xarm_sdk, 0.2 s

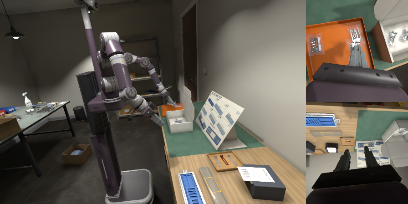R 351 -440 275, 60 16 -79, -25 97 0, 44. L 517 269 122, 53 -24 -81, -42 -91 0, 2. Base. Camera 332 -1122 618, 0 95 -32, 99 -3 -11
right.set_servo_cartesian([351.4, -439.6, 274.5, 179.9, 38.0, -165.5])
right.set_gripper_position(394)
left.set_servo_cartesian([516.8, 269.5, 121.9, -179.7, -35.6, -25.2])
left.set_gripper_position(15)
base.move(0.0, 0.0, 0.0)

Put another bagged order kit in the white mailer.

right.set_servo_cartesian([350.2, -439.8, 274.8, 179.9, 38.0, -165.5])
left.set_servo_cartesian([516.2, 269.8, 122.8, -179.7, -35.7, -25.2])
left.set_gripper_position(0)
base.move(0.0, 0.1, 0.0)
